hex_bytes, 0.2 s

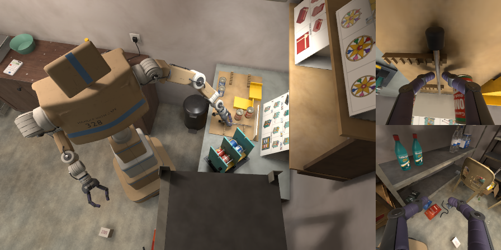R -492 1316 163, 52 52 -68, -77 -6 -64, 40, tips 0 -29 146, 0 28 147. L 290 1457 724, 51 84 -17, 19 9 98, 13, tips 0 15 146, 0 -15 146. Base. Camera 2306, -1 90 44, 100 1 0

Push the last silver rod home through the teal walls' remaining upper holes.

800800800800800800AF18008008008008008007FE80480A800800800E55800800800800800800800800800
